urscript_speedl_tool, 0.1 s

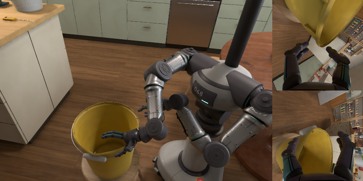R -77 566 407, -88 47 -3, -46 -85 28, 79, tips 0 -45 96, 8 45 97, -8 45 97. L 41 594 600, -76 60 25, -65 -72 -25, 35, tips 0 23 96, 8 -23 97, -8 -23 97. Camera 1327, 1 62 78, 100 -2 0

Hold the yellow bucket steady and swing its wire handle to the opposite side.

speedl(in_tool([-0.025, -0.076, 0.070, 0.00, 0.00, 0.00]), a=5) # right
rq_move(16) # right
set_thumb([0.000, 0.000, 0.000]) # right
set_index([0.000, 0.000, 0.000]) # right
set_middle([0.000, 0.000, 0.000]) # right
speedl(in_tool([0.049, -0.017, 0.109, 0.00, 0.00, 0.00]), a=5) # left
rq_move(165) # left
set_thumb([0.000, -0.029, -0.001]) # left
set_index([0.000, 0.034, -0.001]) # left
set_middle([0.000, 0.024, -0.001]) # left
